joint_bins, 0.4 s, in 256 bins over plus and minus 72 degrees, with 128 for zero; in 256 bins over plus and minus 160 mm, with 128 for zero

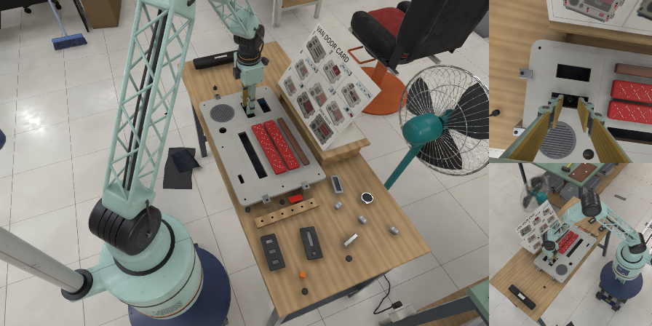R joints 49 34 110 0 36 41, 497 -541 76, 0 0 -100, -100 0 0, 39. Torso joints 30. Base. Camera -403 -177 1036, 53 -20 -82, -36 -93 0

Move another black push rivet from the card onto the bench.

128 129 128 129 127 127 57 128 128 128 128
